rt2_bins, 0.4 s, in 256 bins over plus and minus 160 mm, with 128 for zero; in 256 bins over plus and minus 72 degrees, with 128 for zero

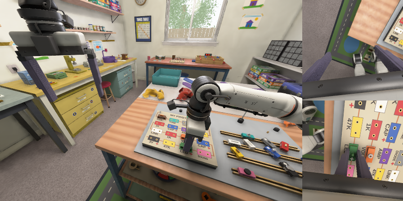R 373 -220 52, 1 0 -100, 85 -53 1, 19. L 485 147 278, 0 0 -100, 0 -100 0, 128. Base. Camera 155 -19 432, 83 -19 -53, -22 -97 0

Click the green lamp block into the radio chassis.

0 128 128 125 128 128 128 255 128 128 128 128 128 128 0 128 128 128
